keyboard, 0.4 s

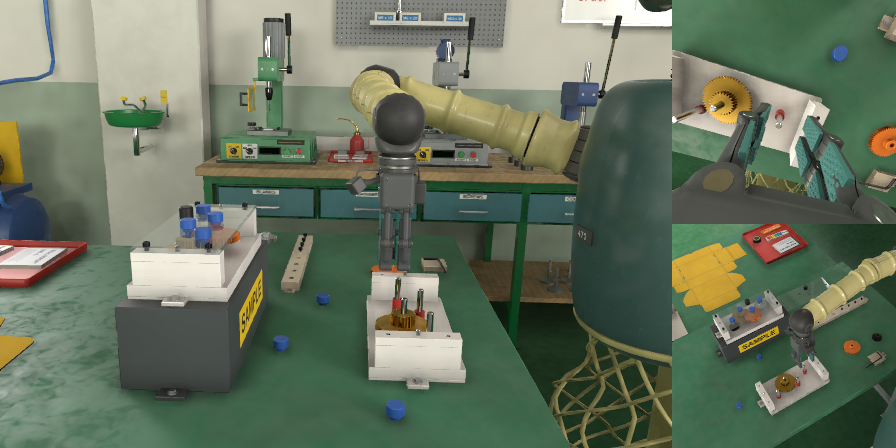R 104 302 973, 0 100 -1, 2 1 100, 45. Base. Camera 1271, 0 25 97, 100 -2 0

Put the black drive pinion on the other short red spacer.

> d5 f13 w91 q1
